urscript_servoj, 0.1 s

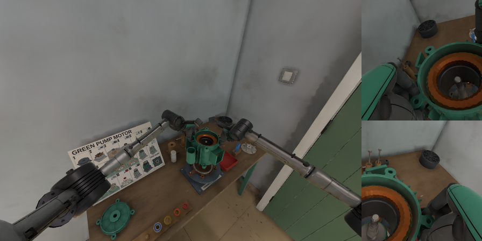R joints 54 35 -60 88 29 -66 72, 609 -133 266, 11 22 -97, 95 -31 4, 0, tips 9 42 123, 17 53 125, 6 45 63, -10 43 56, -22 42 50. L joints 50 14 -46 71 38 -60 25, 617 7 268, -2 -22 -98, -96 28 -4, 0, tips 10 -39 123, 17 -52 123, 6 -45 63, -10 -43 56, -22 -42 51. Torso joints 415. Base. Camera 98 9 733, 82 9 -56, 11 -99 0
servoj([0.9352, 0.6052, -1.0543, 1.5276, 0.5147, -1.1460, 1.2507]) # right
rq_move(255) # right
set_thumb([0.009, 0.042, 0.123]) # right
set_index([0.017, 0.053, 0.125]) # right
set_middle([0.006, 0.045, 0.063]) # right
set_ring([-0.010, 0.043, 0.056]) # right
set_little([-0.022, 0.042, 0.050]) # right
servoj([0.8799, 0.2440, -0.8045, 1.2409, 0.6713, -1.0497, 0.4280]) # left
rq_move(255) # left
set_thumb([0.010, -0.039, 0.123]) # left
set_index([0.017, -0.052, 0.123]) # left
set_middle([0.006, -0.045, 0.063]) # left
set_ring([-0.010, -0.043, 0.056]) # left
set_little([-0.022, -0.042, 0.051]) # left
set_torso([0.415])
set_base([0.000, 0.000, 0.0000])

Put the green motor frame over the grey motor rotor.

servoj([0.9354, 0.6048, -1.0527, 1.5533, 0.5046, -1.1506, 1.2597]) # right
set_thumb([0.019, 0.069, 0.110]) # right
set_index([0.022, 0.026, 0.111]) # right
servoj([0.8761, 0.2456, -0.8041, 1.2731, 0.6639, -1.0478, 0.4408]) # left
set_thumb([0.019, -0.066, 0.110]) # left
set_index([0.022, -0.028, 0.111]) # left
set_ring([-0.011, -0.043, 0.056]) # left
set_little([-0.021, -0.042, 0.051]) # left
set_base([0.000, 0.000, 0.0002])
